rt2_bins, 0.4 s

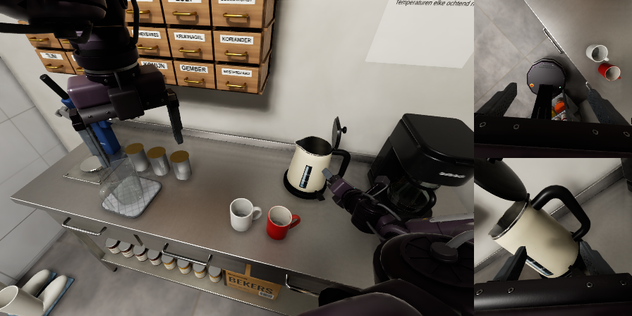R 363 -582 162, 77 -52 -36, -63 -57 -53, 82. L 441 -50 469, 0 0 -100, 0 -100 0, 110. Camera 125 -47 687, 64 -38 -67, -51 -86 0

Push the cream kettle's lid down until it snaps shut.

0 131 77 113 151 109 83 65 128 128 128 128 128 128 0
